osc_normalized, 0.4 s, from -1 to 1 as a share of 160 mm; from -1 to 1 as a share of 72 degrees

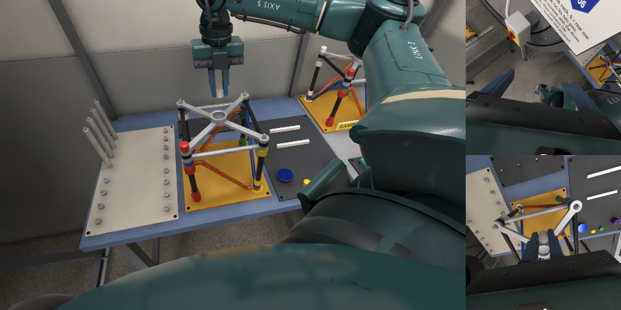R 479 -358 252, -1 0 -100, -51 -86 0, 19. L 107 322 525, 54 -2 -84, 9 -99 8, 110. Base. Head -42 48. Camera 88 -53 556, 50 -45 -74, -67 -74 0

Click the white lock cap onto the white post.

[0.393, 0.380, -0.001, 0.000, 0.000, 0.000, 1.00, 0.000, 0.000, 0.000, 0.000, 0.000, 0.000, -1.00, 0.000, 0.000, 0.000, 0.000, 0.000]
